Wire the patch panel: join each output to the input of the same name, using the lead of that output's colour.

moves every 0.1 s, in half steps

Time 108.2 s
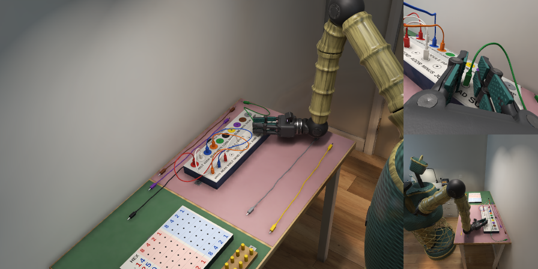C540 R532794606401501515515500599022e605675603

R519488498
R534470497500496496500
R543454497499490489514e531432458
R545442509499480480500e531408432
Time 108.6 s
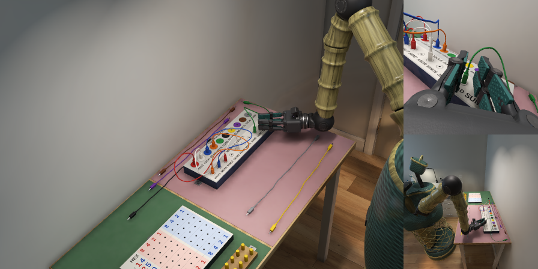C540 R539789606401505511511500599023e610666599

R540438523499472474500e530400414
R535442541501464466500e515410406
R528450553502458459500e491430409
R523456558507456454500e467452418
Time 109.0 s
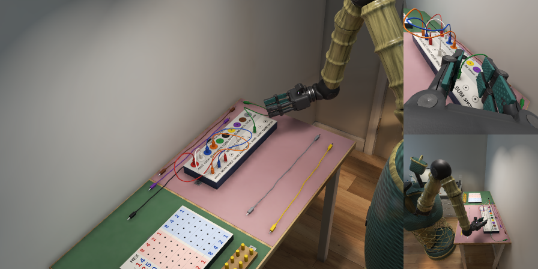C540 R547777614405528486486500599036e614648581

R523460556511454455500e447472428
R524464550516454455500e432490437
R521468548518452456500e425502445
R510476544524452457500e418516455
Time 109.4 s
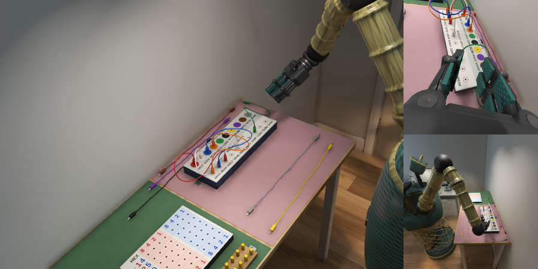C540 R552769625429559462453500588036e602645567

R496488542526450458500e410528461
R478500542530450461500e405540464
R462512541534448466500e402548467
R456520541535440472500e413552476
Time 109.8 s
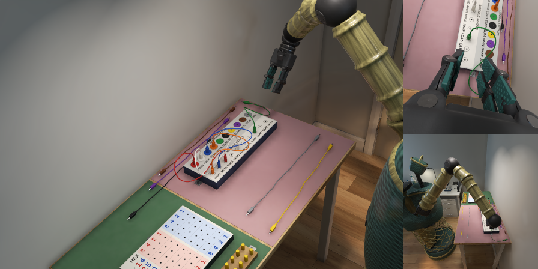C540 R549769634464583459424499565036e583652559

R457522541533434477500e427552487
R465522546531426485500e445548498
R472522547529418491500e460540504
R478524551529414495500e473530509
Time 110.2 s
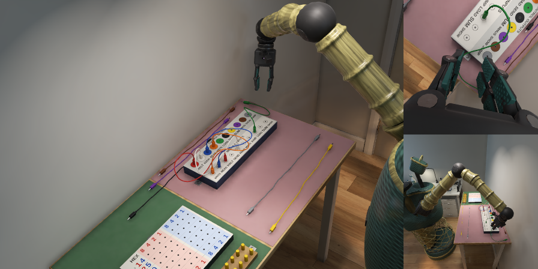C540 R542773644494595468401500517036e571662559

R481530552529412499500e483522511
R482540551527410505500e494516516
R482550551527410509500e506510522
R479558553525410515500e519506535
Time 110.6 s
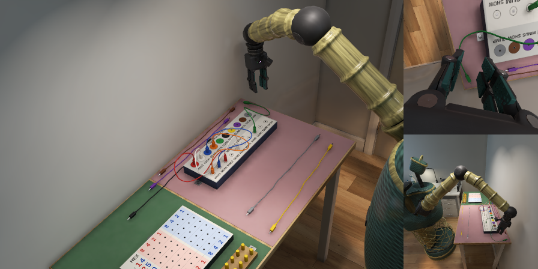C540 R538781655506599488412500453036e569666563

R479564553521412516500
R479568548517424516500
R481568538513440514500
R485562525508462512500
